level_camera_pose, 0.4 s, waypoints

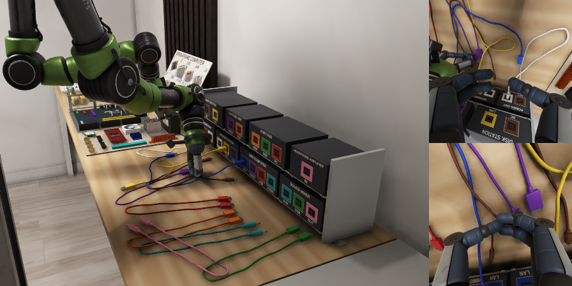R -53 513 1060, 3 100 1, -20 0 98, 0, tips 0 -5 129, 12 3 131, -12 3 131. L -165 381 1199, 27 95 -15, -37 25 90, 23, tips 0 21 129, 12 -19 130, -12 -19 131. Base. Camera 1305, 0 36 93, 100 0 0
R487628515503600501480500598000t500500500i500500500m500500500 L459595550527595485463525590023t500500500i500500500m500500500 B500500500

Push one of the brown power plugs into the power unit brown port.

R484630515503600501477500597000t500509494i500492495m500492495 Li500499500
